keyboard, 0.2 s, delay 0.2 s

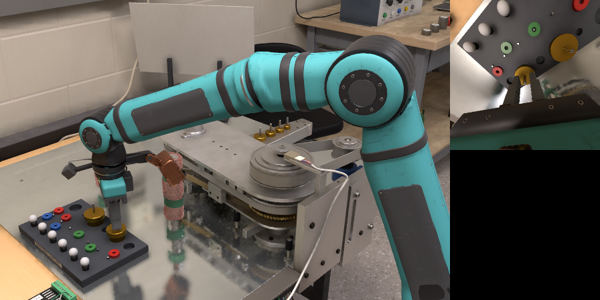R -248 665 981, 0 100 0, -34 0 94, 20. Base. Camera 730, 0 45 90, 100 0 0

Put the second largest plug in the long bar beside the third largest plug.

-
